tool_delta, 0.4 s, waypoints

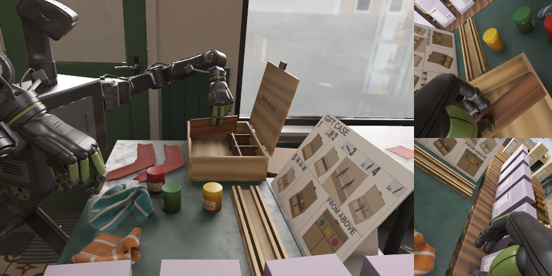R -214 297 469, 0 100 1, 100 0 -4, 28, tips 15 25 124, 24 69 125, 6 69 125, -10 40 66, -22 39 59. L 45 374 1066, -1 100 8, -24 -8 97, 0, tips 18 -41 124, 25 -56 125, 4 -54 125, -10 -43 56, -22 -42 51. Base. Camera 1347, 1 38 92, 100 -4 0

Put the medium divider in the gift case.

R500500500500500500499t500500500i500500500m500500500r500500500l500500499 L495542518500499518500t505466481i495519491m500517490r500500500l501500500 B500500500
